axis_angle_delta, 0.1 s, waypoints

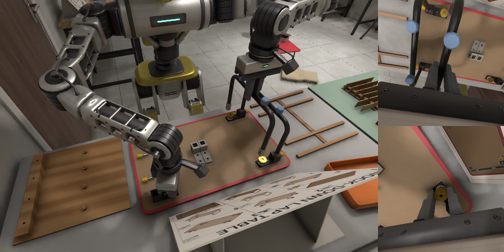R 525 -102 42, 0 0 -100, 94 -35 0, 24. L 396 175 217, 0 0 -100, 6 -100 0, 13. Base. Camera 813 -124 591, -67 17 -72, 27 96 -2

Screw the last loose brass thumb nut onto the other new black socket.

right position: 0.0 0.0 0.0; rotation: 0.00 0.00 -1.00 49.0; gripper: 0.0
left position: 0.0 0.0 0.1; rotation: 0.64 -0.76 0.09 0.2; gripper: 0.0
base: 0.0 0.0 0.0
